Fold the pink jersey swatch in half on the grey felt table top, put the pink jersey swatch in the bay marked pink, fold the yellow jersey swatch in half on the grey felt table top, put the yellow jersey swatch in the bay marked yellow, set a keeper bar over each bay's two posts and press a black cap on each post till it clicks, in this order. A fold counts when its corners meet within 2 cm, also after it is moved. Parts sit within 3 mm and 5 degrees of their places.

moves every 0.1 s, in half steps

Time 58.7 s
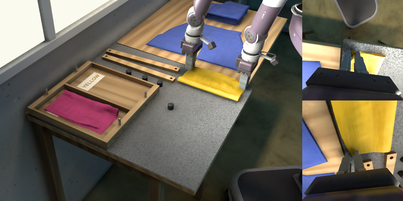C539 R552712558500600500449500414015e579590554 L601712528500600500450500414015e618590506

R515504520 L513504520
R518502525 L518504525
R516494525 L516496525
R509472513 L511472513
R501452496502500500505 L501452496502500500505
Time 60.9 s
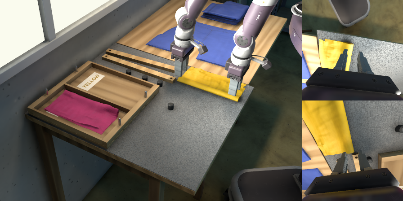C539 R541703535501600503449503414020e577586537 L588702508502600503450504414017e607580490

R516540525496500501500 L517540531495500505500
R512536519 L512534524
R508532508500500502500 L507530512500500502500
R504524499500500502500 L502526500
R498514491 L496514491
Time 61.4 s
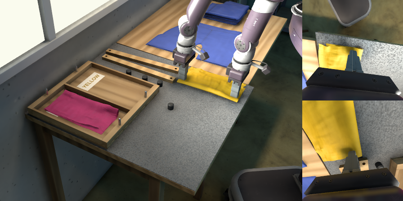C539 R543713539501600500449501414000e576593540 L590712513500600500449500414000e608589496

R493504486 L494504482
R492498483 L491498479
R494494484 L490496481
R495478488 L495480486
R497460495500500500516 L500462494500500500516
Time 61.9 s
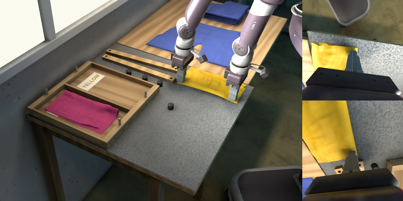C539 R541712536500600500449501414000e576593538 L588711509500600500449500414000e606588493

R499454498502500499500 L503454497
R497458495504500499521 L504458493502500499536
R493464494504500499500 L502466490505500497500
R493472496505500497500 L502474490505500497500
R495484497 L504486493
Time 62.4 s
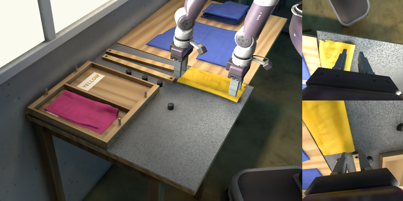C539 R539702535502600503449504414036e577586536 L588702507501600503449503414036e607579490

hold
L502498499
hold
hold
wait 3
R503498497
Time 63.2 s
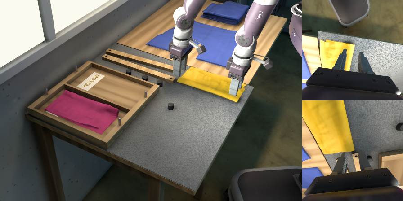C539 R539702535502600504449504414036e577586536 L588701507502600503449503414036e608579489

hold
hold
hold
R514504518498500501500 L514506518500500500497
R527512538495500503495 L527514540498500501495
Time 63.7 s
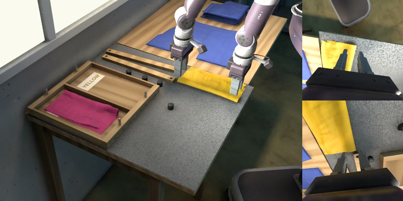C539 R541703537501600503449503414036e577586537 L590702509502600503449503414031e608579490

R542520560493500502500 L539520564495500505500
R550524573493500504492 L547522576493500504497
R553526575493500504500 L548524578493500504500
R548524570495500505500 L545524574495500505500
R538520553495500505497 L537522559497500503500
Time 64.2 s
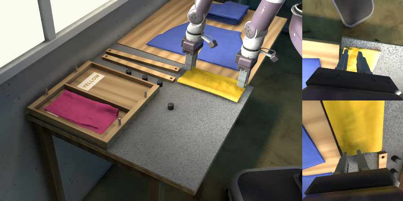C539 R552710556498600496449495414026e580587553 L601709529497600496450495414028e618587505

R528518536 L527520540498500501500
R516520519 L513520520
R507522506 L505522505500500500497
R502514500 L502514499500500500497
R502502499
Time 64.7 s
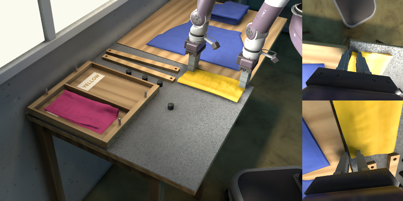C539 R555714559497600495449494414026e581590558 L603713533497600494450493414025e621594510

hold
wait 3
R501500496500500500493 L501500496502500500494
R498500493500500500487 L498500493502500500488
R498500491 L496500491
R496500491500498500482 L498502491500500500495
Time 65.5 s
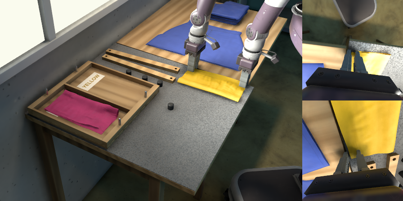C539 R555714559497600495449494414026e580591557 L602713532497600495450494414013e621593509

R496500491 L498502491
R496500491500500500474 L496502491500500500495
R498500491 L497500489
R498498491 L498500491
L500498494
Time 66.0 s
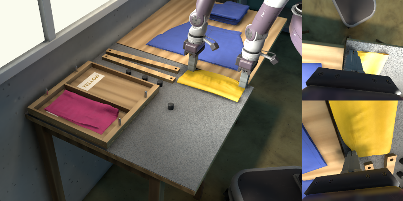C539 R554714557497600494450494414002e580591556 L601713531497600495450494414002e620593508

R500496494 L500496494
R500482494 L500482494
R498466491 L498466493
R494452484 L494454484
R491448479 L489450477
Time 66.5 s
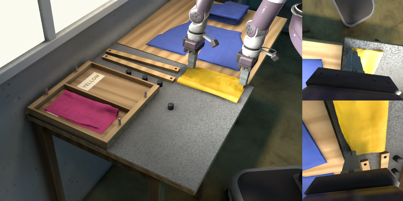C539 R553708555497600495450494414002e581585554 L600707529497600495450494414002e620587506

R491456479 L489458479
R492470483 L492470483
R496484491 L496484491
hold
L502498499
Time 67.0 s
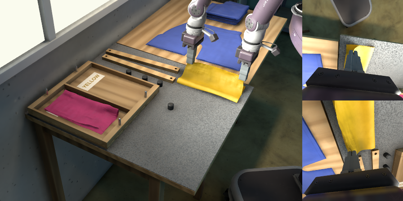C539 R551701552497600494450494414002e582580551 L598701525497600495450494414002e619581503

hold
hold
hold
hold
R490482481502500500500 L493484480502502499500
R477466461504500499500 L482468458505502497500
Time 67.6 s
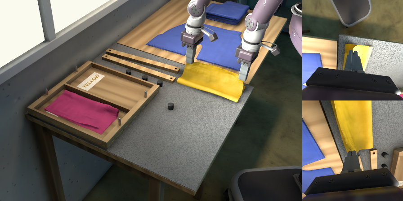C539 R549699550497600495450494414002e582579550 L597699523497600496449495414002e619580502

R468456448507500496500 L475456444505500495500
R469460451507502496500 L477460447505500495500
R487484480505502497500 L493484478
R507514512502500499500 L512514511502500499500
R522540537 L524540535
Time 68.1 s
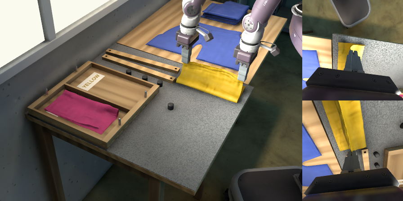C539 R545696545500600500449500414002e581577544 L595696517500600500449500414002e615574495

R526552544 L526552544
R525556537 L525558537
R521554530 L521556530
R517548523 L519548523
R514538518 L514538518
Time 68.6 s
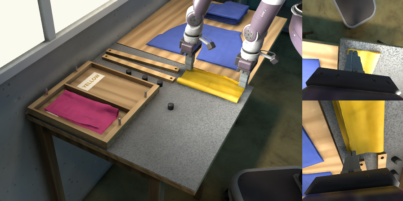C539 R551711554500600500449500414002e579588550 L600710526500600500449500414002e617587504

R510520511 L510520511
R506504501502500500513 L505506503500500500513
R503498497
hold
hold
R502498500
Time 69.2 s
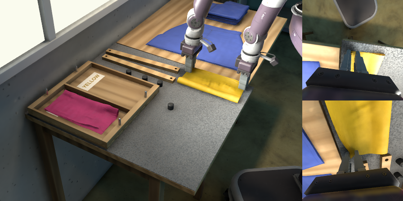C539 R551712554500600501449500414015e578590551 L601712527500600500449500414015e617590505

R508502510 L508502508
R513502520 L514502518
R515490520 L515492520
R510474511500500500503 L509476513502500500503
R498458491 L498458493
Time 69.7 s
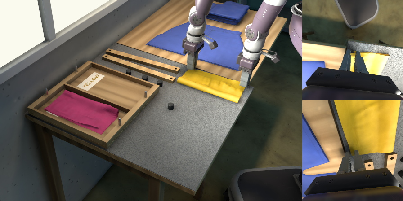C539 R553711558500600500449500414018e580588554 L603710531500600500449500414018e620589507

R487450470502500500509 L485450471502500500508
R472460441502500499500 L464462445502500499500
R461478420502500499507 L451478424502500499507
R458490415503500497500 L447488418502500499500
R460490422 L451492426500500498503
